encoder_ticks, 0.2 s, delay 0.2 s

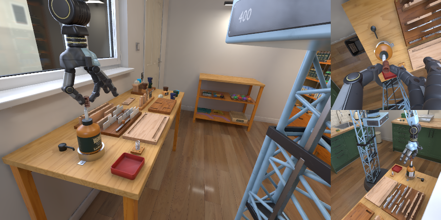R joints 41 49 10 110 -25 23 120, 563 -341 260, -3 -3 -100, -66 -75 4, 14, tips 0 -19 176, 30 105 171, 0 18 177, -30 105 171. Torso joints 816. Camera 319 220 454, -9 -92 -38, -100 7 7
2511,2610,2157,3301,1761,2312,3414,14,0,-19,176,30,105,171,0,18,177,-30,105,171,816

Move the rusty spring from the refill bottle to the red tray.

2464,2626,2084,3398,1775,2190,3524,0,0,-8,172,30,98,175,0,2,171,-30,98,175,816
